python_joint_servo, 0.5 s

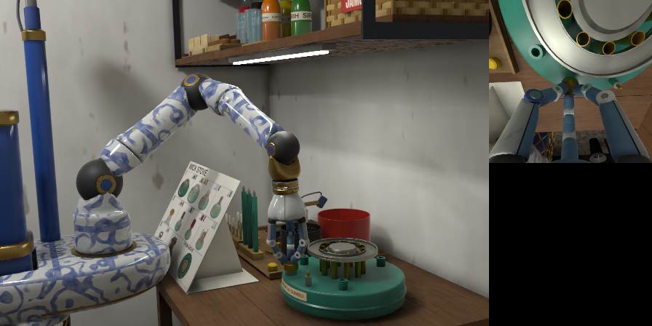R joints -9 49 -65 103 52 61 46, 440 -277 106, 4 -2 -100, -53 -85 -1, 9, tips 0 -13 148, 9 7 147, -13 4 147. Torso joints 532. Base. Camera -107 -1376 500, 37 92 -14, 93 -38 -3
arm.servo_j([-0.157, 0.847, -1.140, 1.803, 0.910, 1.069, 0.811])
arm.gripper.move(0.009)
arm.move_thumb(0.000, -0.013, 0.148)
arm.move_index(0.009, 0.007, 0.147)
arm.move_middle(-0.013, 0.004, 0.147)
torso.move(0.532)
base.move(0.000, 0.000, 0.000)

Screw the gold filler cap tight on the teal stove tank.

arm.servo_j([-0.062, 0.725, -0.958, 1.796, 0.736, 0.973, 0.002])
arm.gripper.move(0.006)
arm.move_thumb(0.000, -0.011, 0.147)
arm.move_index(0.009, 0.006, 0.147)
arm.move_middle(-0.010, 0.005, 0.147)
